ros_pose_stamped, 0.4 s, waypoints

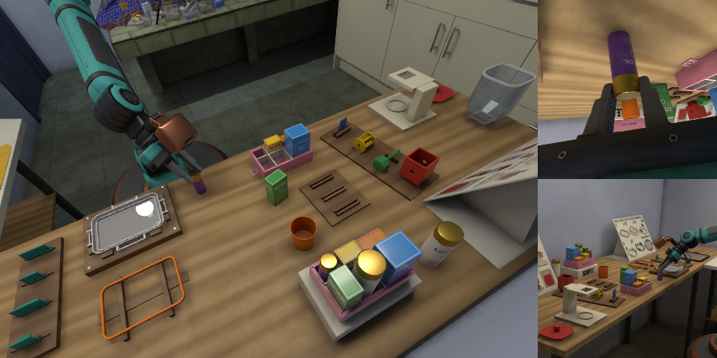R 486 109 873, 52 40 -75, -61 79 0, 27. Camera 1004 114 1361, -61 24 -76, 46 88 -10
pose: {position: {x: 0.4860, y: 0.1085, z: 0.8727}, orientation: {x: -0.301, y: 0.886, z: 0.115, w: 0.335}}
gripper: {position: 0.0272}

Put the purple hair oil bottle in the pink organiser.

pose: {position: {x: 0.4865, y: 0.1084, z: 0.8866}, orientation: {x: -0.301, y: 0.885, z: 0.115, w: 0.336}}
gripper: {position: 0.0005}
